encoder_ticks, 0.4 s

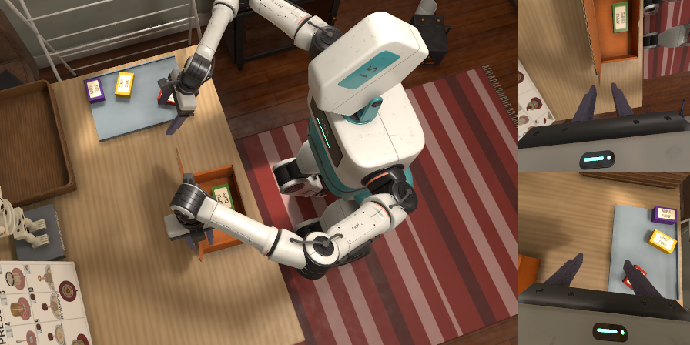R joints 92 61 -91 113 -112 74 57, 536 -281 99, 46 -1 -89, -3 -100 0, 99. L joints 117 20 -101 63 -72 105 -51, 545 175 260, -1 11 -99, -100 3 1, 36. Torso joints 279. Base. Camera 547 502 1588, -14 -32 -93, -95 32 4
3095,2743,1008,3336,778,2891,2697,99,3377,2277,901,2760,1232,3246,1470,36,279,0,0,2048

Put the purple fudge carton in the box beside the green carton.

3078,2761,1000,3150,810,2779,2508,99,3375,2277,901,2761,1232,3245,1471,36,280,0,0,2048
